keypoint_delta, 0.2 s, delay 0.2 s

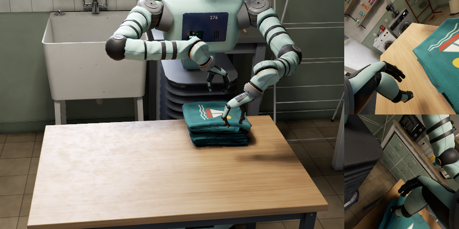R 193 810 1792, 0 100 0, 97 0 24, 35, tips 13 15 104, 18 63 105, 3 63 105. L 228 811 1524, 0 100 0, 96 -1 28, 35, tips 13 -15 104, 18 -63 105, 4 -63 105. Base. Camera 941, 1 46 89, 100 -2 0

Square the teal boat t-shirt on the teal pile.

R526502488501500503494501496t500503501i500498500m499500500 L523502525493501495500499504t500499500i500501500m500500500 B500500500
